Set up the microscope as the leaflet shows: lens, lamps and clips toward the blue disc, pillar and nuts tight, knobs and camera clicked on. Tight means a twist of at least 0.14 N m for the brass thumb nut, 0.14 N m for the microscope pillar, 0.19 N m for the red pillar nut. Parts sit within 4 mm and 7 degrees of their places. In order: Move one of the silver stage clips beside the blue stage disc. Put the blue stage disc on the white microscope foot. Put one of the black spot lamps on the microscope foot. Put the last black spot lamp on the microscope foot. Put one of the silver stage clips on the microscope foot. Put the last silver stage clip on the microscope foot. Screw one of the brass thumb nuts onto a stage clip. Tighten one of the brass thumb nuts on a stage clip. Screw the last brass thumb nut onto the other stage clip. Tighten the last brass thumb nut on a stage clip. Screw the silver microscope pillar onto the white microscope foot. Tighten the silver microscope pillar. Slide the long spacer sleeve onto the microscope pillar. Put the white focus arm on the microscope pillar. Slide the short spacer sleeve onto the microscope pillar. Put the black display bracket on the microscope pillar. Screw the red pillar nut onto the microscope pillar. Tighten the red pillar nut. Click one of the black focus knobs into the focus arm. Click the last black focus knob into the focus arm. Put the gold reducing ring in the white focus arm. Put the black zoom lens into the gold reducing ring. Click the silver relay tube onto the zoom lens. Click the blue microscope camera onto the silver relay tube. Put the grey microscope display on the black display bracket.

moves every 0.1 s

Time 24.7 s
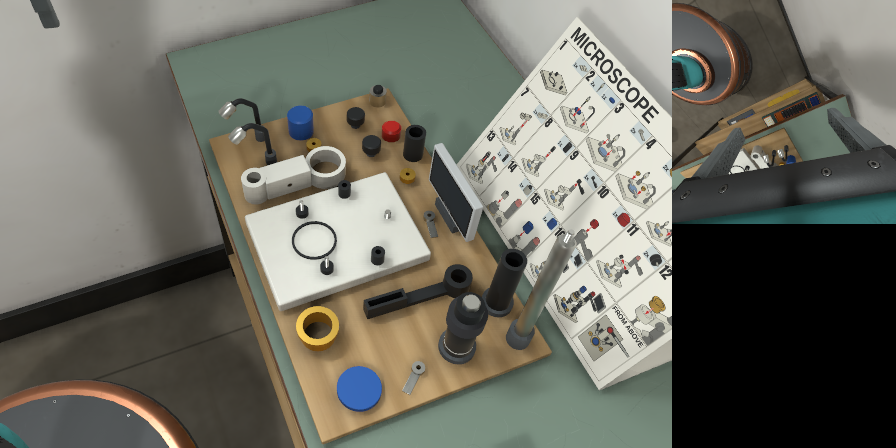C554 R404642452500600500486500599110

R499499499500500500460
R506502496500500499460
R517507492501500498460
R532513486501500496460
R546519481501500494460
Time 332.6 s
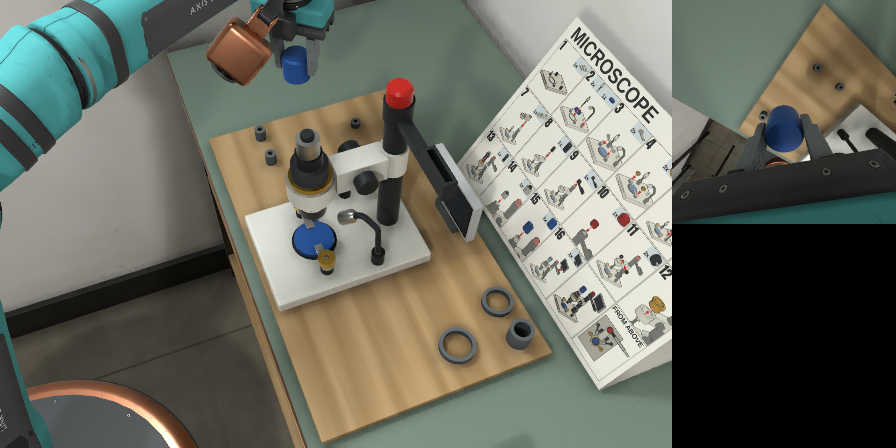C554 R486671452500600500594500466043

R502440471500505500500
R503447460500505500500
R504456450500506500500
R504466443500506500500
R504472438500505500500
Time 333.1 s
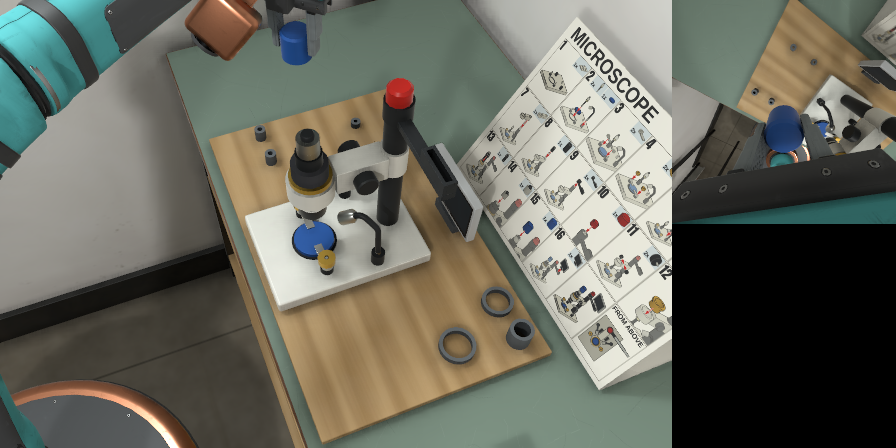C554 R488650435500600500591500458043

R505476436500505500500
R506478435500505499500
R505479435499506499500
R505480435499506499500
R505483438499505500500
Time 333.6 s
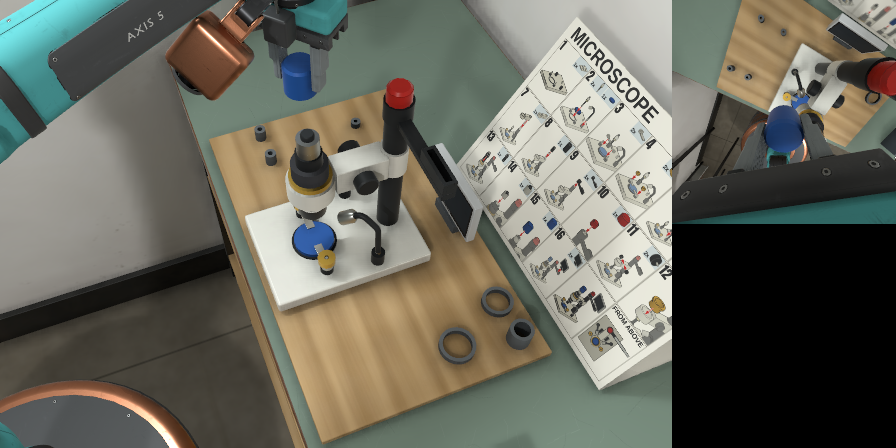C554 R490641407501600501587500451043

R505488444500505500500
R503498460
R501507477499503499500
R500509491
R499506497499501500500
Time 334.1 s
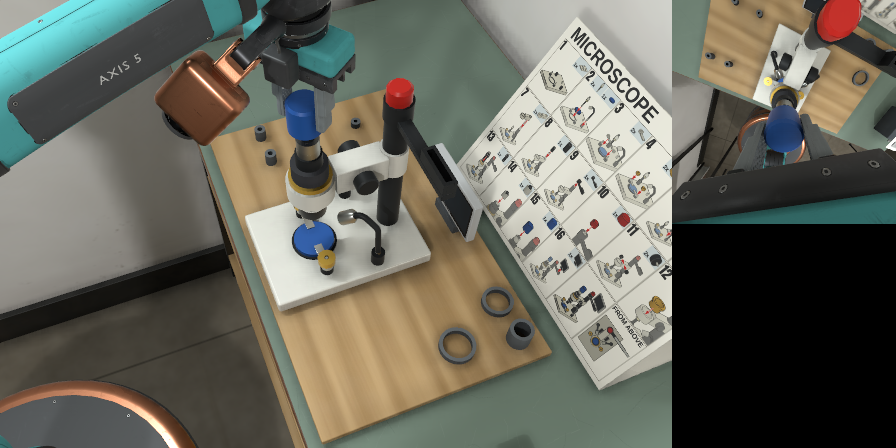C554 R492640392501600500585499447043

hold
R499499499
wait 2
R500500499
R500502499
R500503499
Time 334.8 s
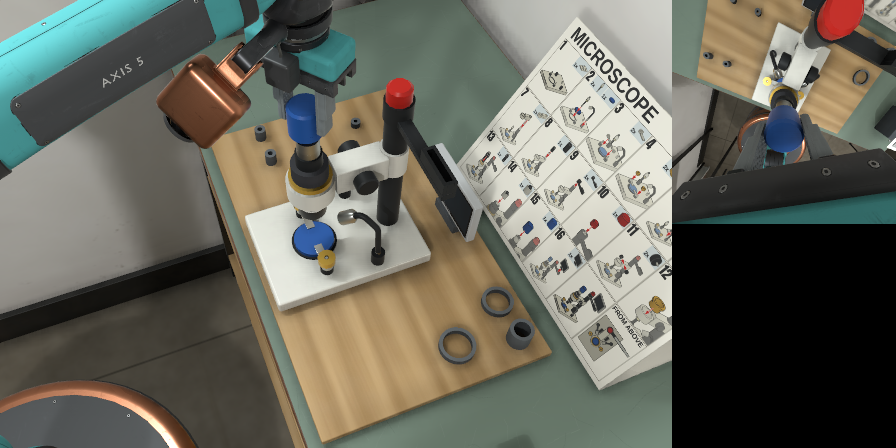C554 R492641392501600500584500447043

R499504499
R499504499
R499504499
hold
R499501499
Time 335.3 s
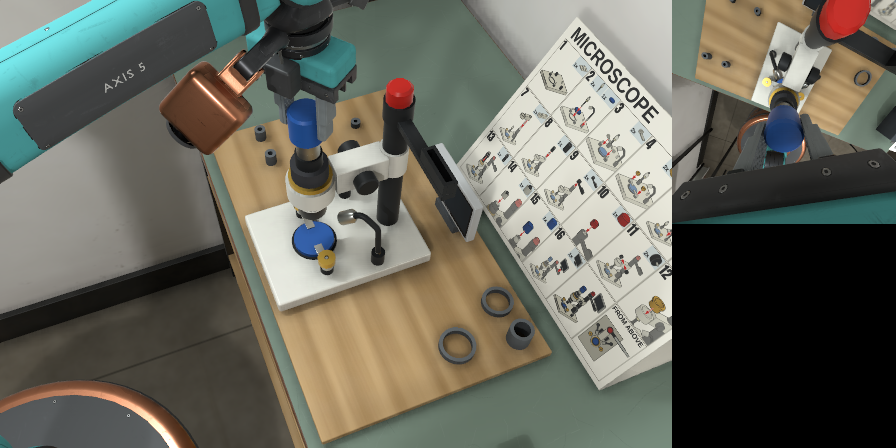C554 R492644392501600500584500447043

hold
hold
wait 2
R499501499
R499504499
R499506499
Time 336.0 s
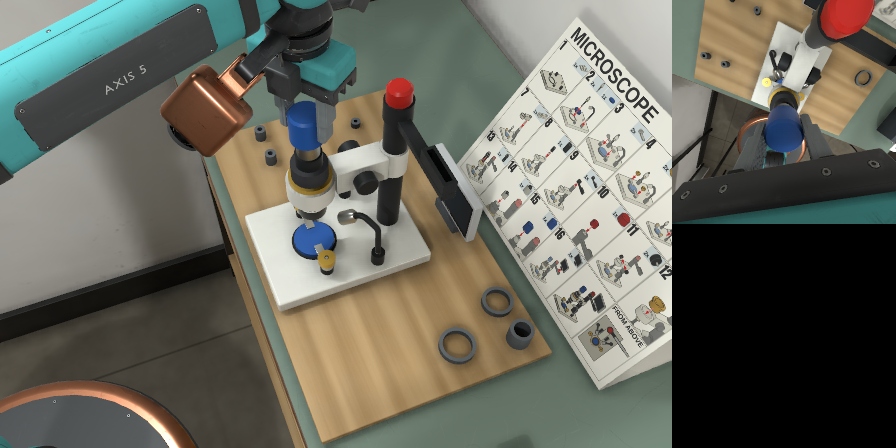C554 R492644392501600500584500447043

R499508499
R499510499
R499512499
hold
hold
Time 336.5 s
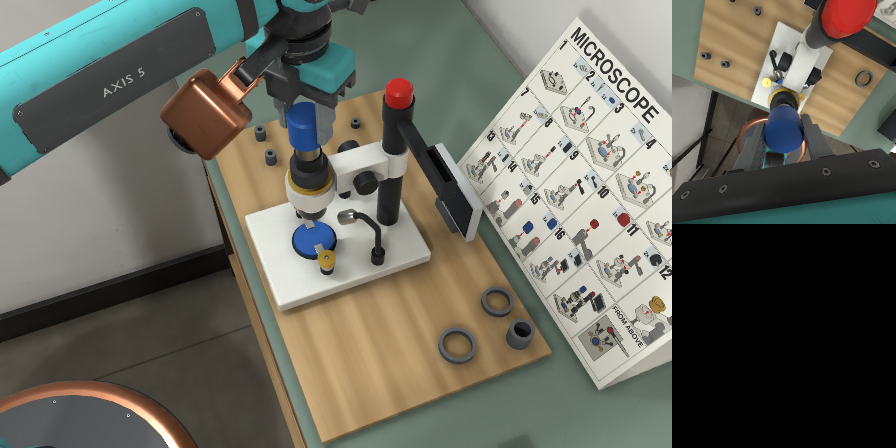C554 R492645392501600501585500447044

R500506499
R500501499
R499497499
R499494499
hold
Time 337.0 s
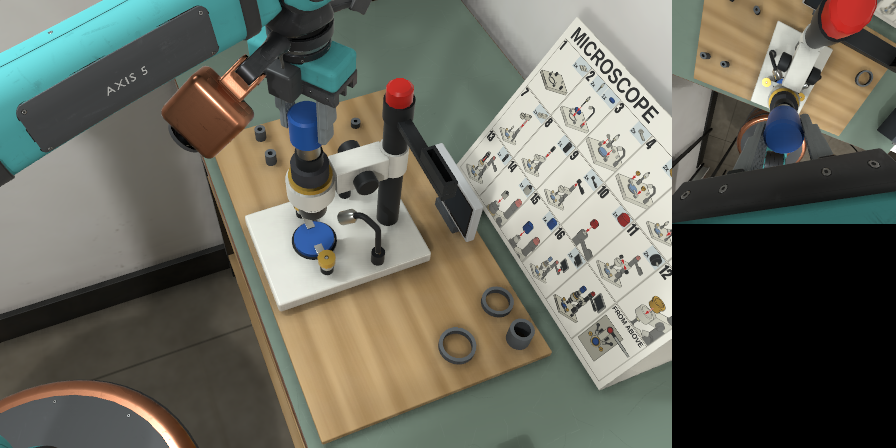C554 R492645392500600500584500447043

R498494499
hold
hold
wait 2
R499500499
R499503499
